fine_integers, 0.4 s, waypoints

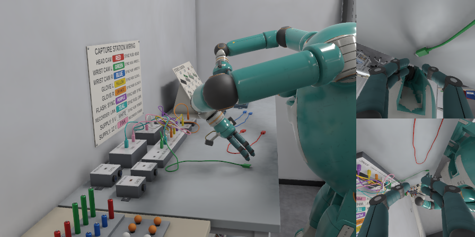R 415 -308 1005, -12 74 -67, -97 7 25, 23, tips 0 -21 145, 12 19 147, -12 19 147. L 285 69 852, -64 -7 -76, 35 -92 -20, 26, tips 0 22 146, 12 -21 147, -12 -21 146. Base. Camera 201 1284 1275, 25 -94 -24, -97 -25 -3
41464,-30822,100464,-16312,19474,9748,2275,0,-2062,14546,1151,1925,14677,-1152,1920,14668,28506,6915,85189,-28196,-6189,10483,2573,0,2185,14579,1151,-2072,14654,-1152,-2125,14648,0,0,0

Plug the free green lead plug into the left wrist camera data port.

41465,-30828,100465,-16310,19469,9754,2262,0,-1994,14480,1151,1914,14682,-1152,1953,14677,28739,6878,85483,-27147,-6765,12397,2582,0,2181,14585,1152,-2083,14649,-1151,-2173,14644,2,-10,1
